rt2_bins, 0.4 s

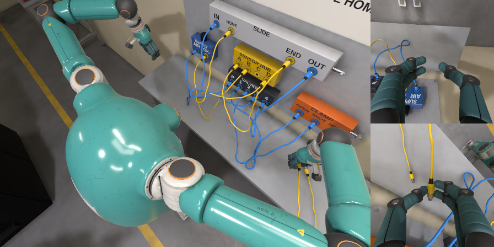R 402 -423 918, 3 5 -100, -66 75 2, 10, tips 0 -16 145, 12 11 146, -12 9 146. L 341 328 1058, 13 0 -99, 0 100 0, 25, tips 0 22 145, 12 -20 146, -12 -21 146. Base. Camera 11 -368 1675, 26 44 -86, 72 -68 -13

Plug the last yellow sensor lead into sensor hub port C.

0 104 157 183 127 126 103 255 128 128 128 128 128 128 128 128 128 128 128 128 128 128 128 205 128 128 128 128 128 128 128 128 128 128 128 128
